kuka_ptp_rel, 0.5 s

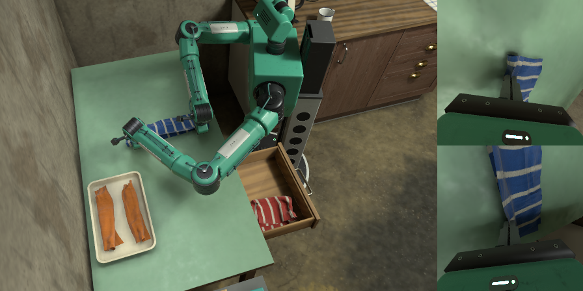R joints 105 -21 -107 91 103 -92 87, 380 168 829, 15 -39 -91, 31 -86 42, 2. L joints 81 54 -84 95 98 -68 57, 644 261 829, 13 -40 -91, 31 -85 42, 2. Torso joints 503. Base. Camera 278 1251 2139, 0 -60 -80, -100 -3 2

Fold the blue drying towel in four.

R: PTP_REL {A1 -0.47, A2 -0.80, A3 -0.38, A4 -0.98, A5 0.06, A6 -0.28, A7 -0.07}
R: GRIP(1.9)
L: PTP_REL {A1 -0.56, A2 0.57, A3 0.04, A4 0.11, A5 0.14, A6 0.45, A7 -0.69}
L: GRIP(2.7)
